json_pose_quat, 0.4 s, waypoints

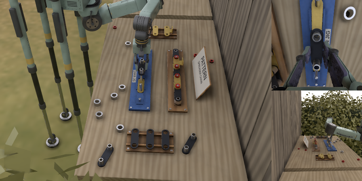R 560 -241 82, 0 0 -100, -99 -15 0, 31. Base. Camera 805 -1521 1125, -15 72 -68, 98 21 -1
{"arm": {"position": [0.560, -0.241, 0.082], "rotation": [0.001, -0.760, 0.650, -0.001], "gripper": 0.031}, "base": [0.000, 0.000, 0.000]}

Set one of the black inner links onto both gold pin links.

{"arm": {"position": [0.560, -0.241, 0.072], "rotation": [0.000, -0.756, 0.655, 0.000], "gripper": 0.019}}
